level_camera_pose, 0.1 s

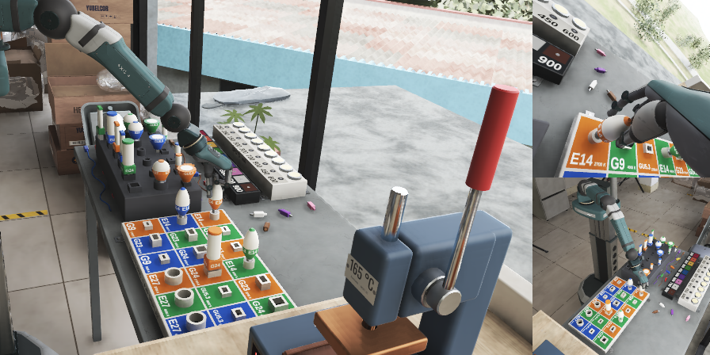R -73 669 1315, 0 100 0, 100 0 5, 6, tips -3 31 125, 32 61 125, 7 44 69. Base. Camera 787, 4 42 90, 100 -10 0
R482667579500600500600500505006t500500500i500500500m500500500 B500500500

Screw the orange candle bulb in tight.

R482668579500600500600500505000t511510499i493490497
